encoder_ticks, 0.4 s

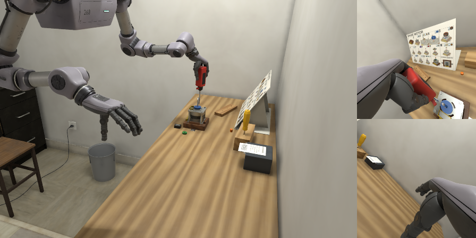R joints -40 8 138 0 -40 0, 322 -291 287, 35 -8 -93, 93 13 34, 96, tips 15 -12 123, 26 105 124, 5 106 125, -16 106 122, -40 102 103. L joints -16 36 118 0 -83 71, 382 477 276, 2 -2 -100, -58 -81 1, 34, tips 22 -18 124, 22 -68 125, 5 -65 124, -12 -43 56, -28 -40 51. Torso joints 698. Base. Camera 698 -911 658, -27 87 -41, 95 31 3
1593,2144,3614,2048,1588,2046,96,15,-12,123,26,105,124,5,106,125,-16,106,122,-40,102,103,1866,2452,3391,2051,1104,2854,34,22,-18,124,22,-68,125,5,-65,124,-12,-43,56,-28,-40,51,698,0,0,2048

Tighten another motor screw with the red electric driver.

1593,2144,3613,2048,1588,2045,96,15,-12,123,26,105,124,5,106,125,-16,106,122,-40,102,103,1917,2445,3348,2089,1157,2743,19,27,-80,88,20,-38,111,5,-39,109,-12,-43,56,-27,-40,52,698,0,0,2048
